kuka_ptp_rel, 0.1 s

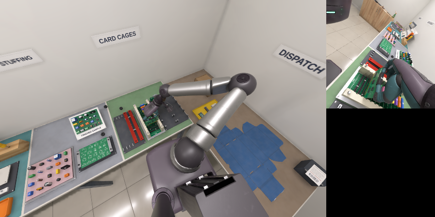R joints 63 68 77 122 -39 46 -67, 367 82 160, 0 1 -100, -15 99 1, 22, tips 17 21 107, 17 71 108, 6 46 62, -10 43 56, -22 42 50. Torso joints 807. Base. Camera 8 129 824, 52 -19 -84, -34 -94 0

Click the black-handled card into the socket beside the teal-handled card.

PTP_REL {A1 -0.34, A2 0.28, A3 -0.71, A4 -0.04, A5 -0.39, A6 -0.52, A7 -0.11}
GRIP(6.9)
